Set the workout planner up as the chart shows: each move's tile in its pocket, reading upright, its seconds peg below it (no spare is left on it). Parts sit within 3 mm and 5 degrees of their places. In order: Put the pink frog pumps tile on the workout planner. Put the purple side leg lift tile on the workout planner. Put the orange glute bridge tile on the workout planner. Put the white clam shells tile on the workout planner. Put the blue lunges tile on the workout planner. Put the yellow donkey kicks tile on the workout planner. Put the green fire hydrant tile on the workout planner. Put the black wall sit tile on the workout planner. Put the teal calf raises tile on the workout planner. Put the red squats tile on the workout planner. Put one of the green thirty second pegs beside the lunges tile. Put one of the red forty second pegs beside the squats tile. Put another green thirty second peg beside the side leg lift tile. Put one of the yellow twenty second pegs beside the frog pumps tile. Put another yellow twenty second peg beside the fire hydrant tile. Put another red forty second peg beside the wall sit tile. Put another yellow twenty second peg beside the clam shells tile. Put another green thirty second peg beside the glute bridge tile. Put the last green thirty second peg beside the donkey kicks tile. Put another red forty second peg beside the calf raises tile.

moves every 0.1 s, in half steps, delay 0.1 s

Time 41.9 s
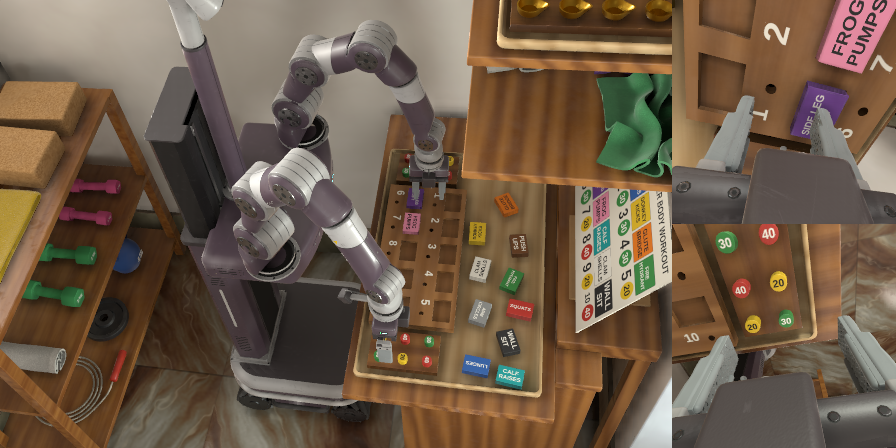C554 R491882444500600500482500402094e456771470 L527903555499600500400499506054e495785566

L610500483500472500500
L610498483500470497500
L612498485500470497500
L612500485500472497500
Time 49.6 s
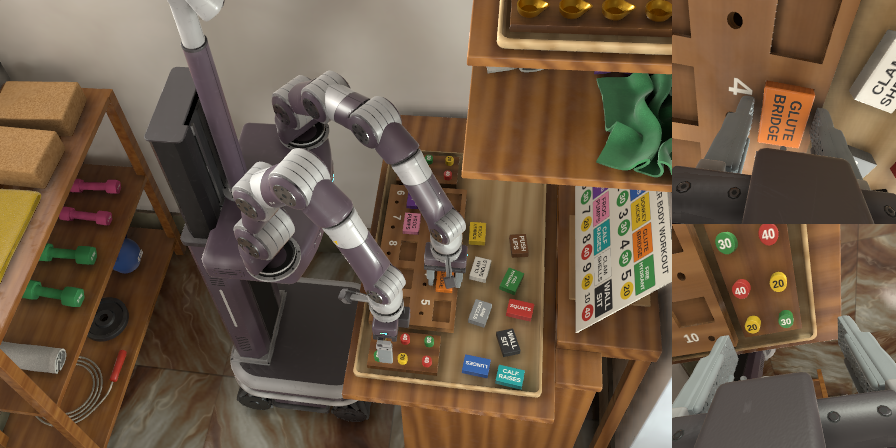C554 R491882444500600500482500402094e456770470 L527908494500600500598500483054e491804532

L503476503
L508474506500502500500
L527482513500508500500
L547492520500512500500
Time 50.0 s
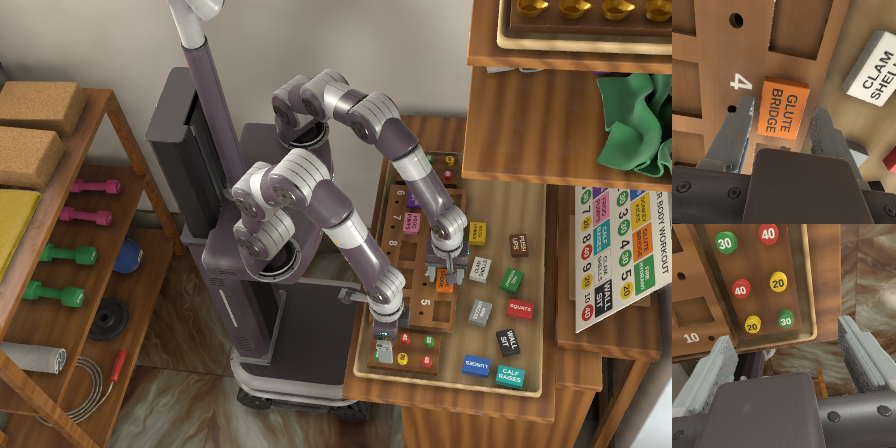C554 R491882444500600500482500402094e456770470 L528903495500600500598500482054e491802534

L562498525500514500500
L569498527500516500500
L569500527500516500500
L561502524499514498500
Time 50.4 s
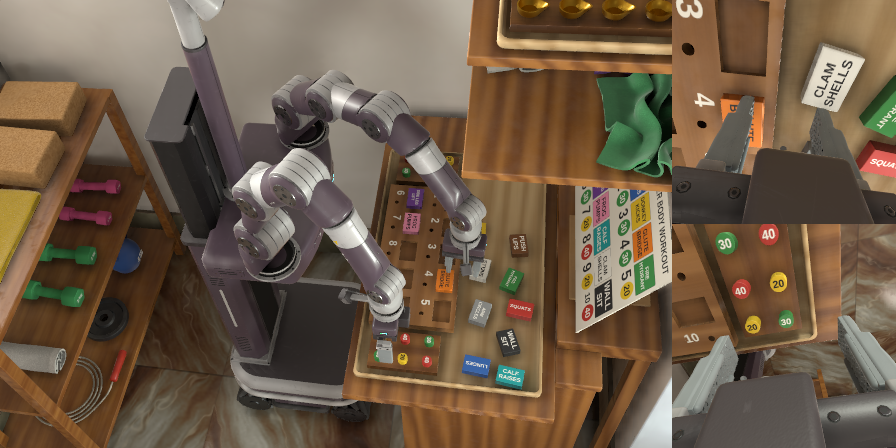C554 R491882444500600500482500402094e456770470 L541903500500600500596500471054e499807537

L541502517499510498500
L522500510499506498500
hold
hold
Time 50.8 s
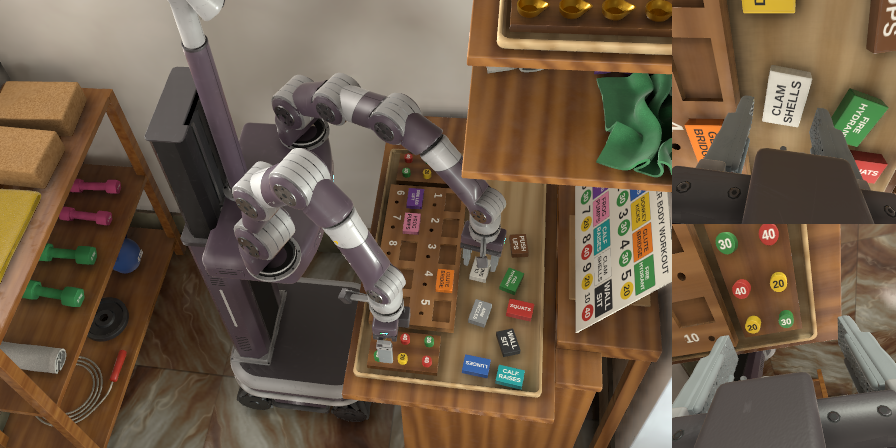C554 R491882444500600500482500402094e456770470 L549904503500600500594500465054e502810539

hold
hold
L500504503
L500512506
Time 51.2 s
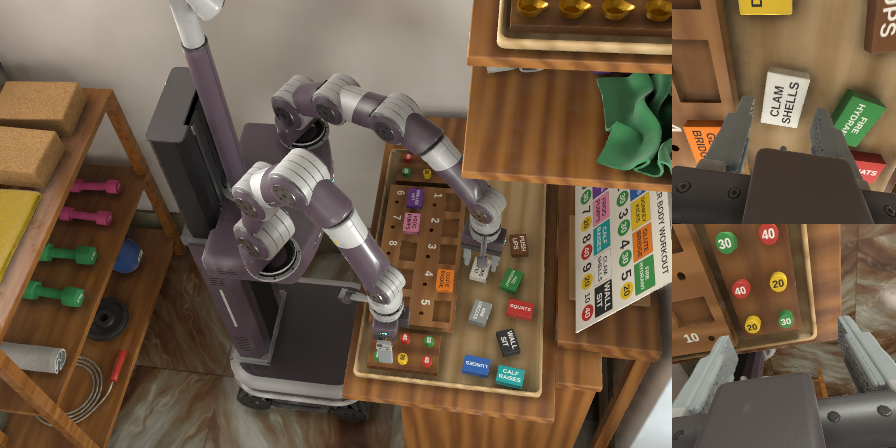C554 R491882444500600500482500402094e456770470 L549904503500600500594500465054e502810539

L498524504
L498530504
L498528501
L500518503
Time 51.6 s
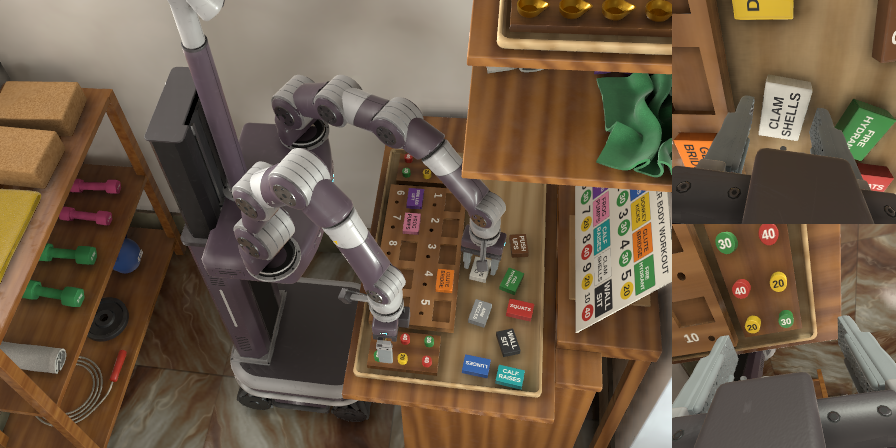C554 R491882444500600500482500402094e456770470 L549910503500600500594500465054e503814538

hold
L498500501
L498498501
hold
L498498501500498500460
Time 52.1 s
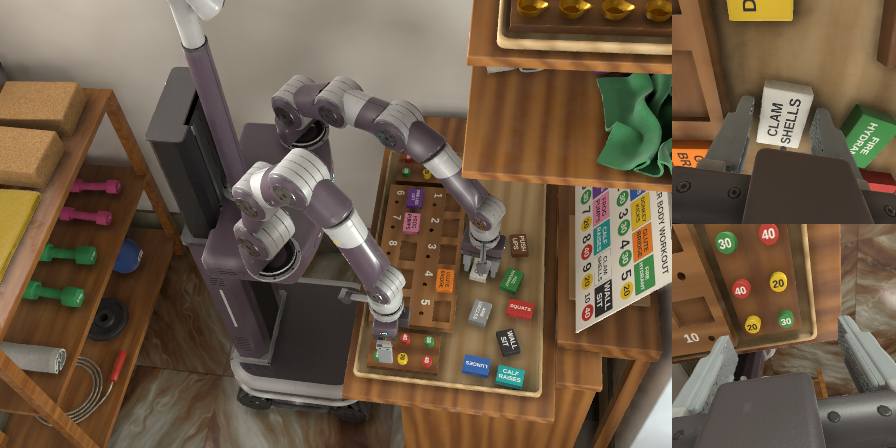C554 R491882444500600500482500402094e456770470 L549911503500600500594500465054e503815538

L498498501500498500460
L498498501500500500460
L500498503500500500490
L500496503500500500490
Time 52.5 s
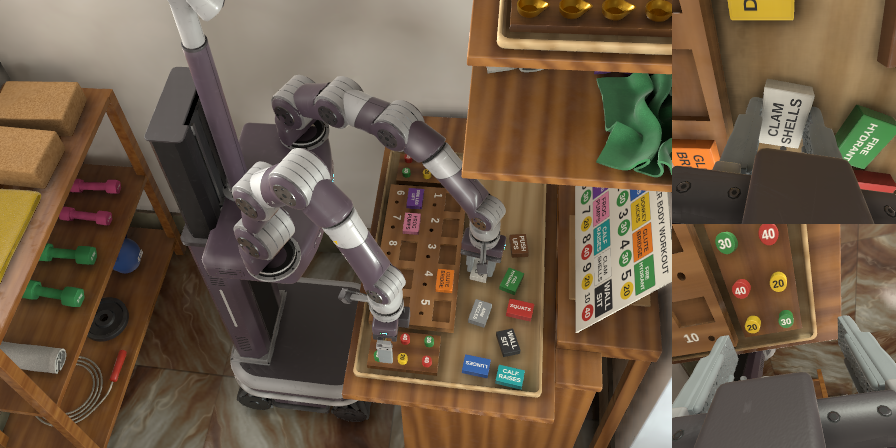C554 R491882444500600500482500402094e456770470 L549911503500600500594500466039e503815538

L497488503500500500490
L497474503
L496456501500504500500
L493446501500510500500
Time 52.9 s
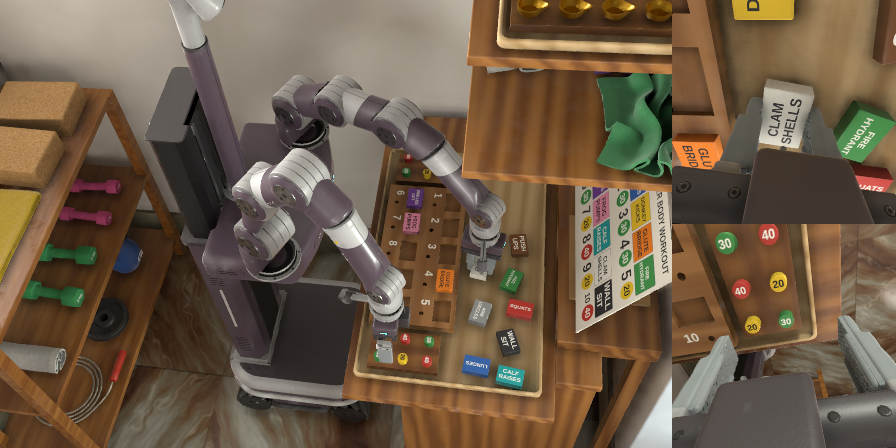C554 R491882444500600500482500402094e456770470 L549906503500600500594500465039e502812538

L482456500500530500500
L470476499500552500500
L459492499500572500500
L453496498498582501500
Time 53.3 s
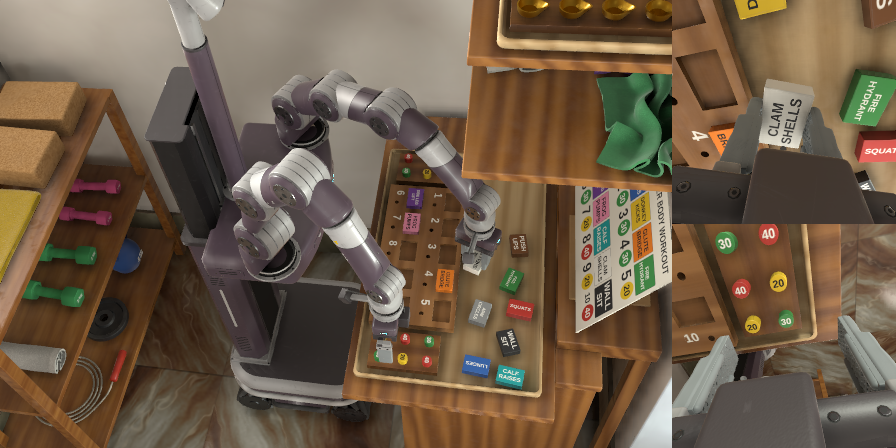C554 R491882444500600500482500402094e456770470 L544900502501600500577499436039e498805539

L449498499498588501500
L451498498498588501500
L452500500500588500500
L451498498500588500500
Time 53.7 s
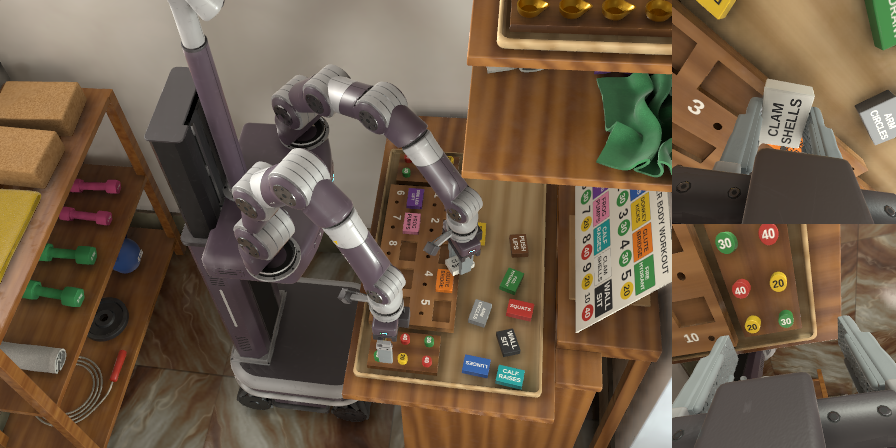C554 R491882444500600500482500402094e456770470 L534901501500600500524499403039e493800538

L451498498500590500500
L451498498500588500500
L449498499500588500500
L449498499500588503500
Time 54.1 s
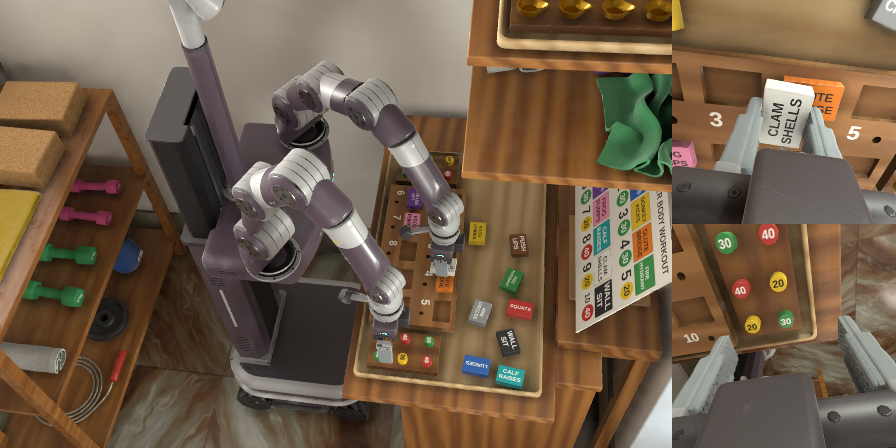C554 R491882444500600500482500402094e456770470 L524901500501600500460500408039e488796537

L452498500500588503500
L452498497500588500500
L451498498500588500500
L451498498498590501500
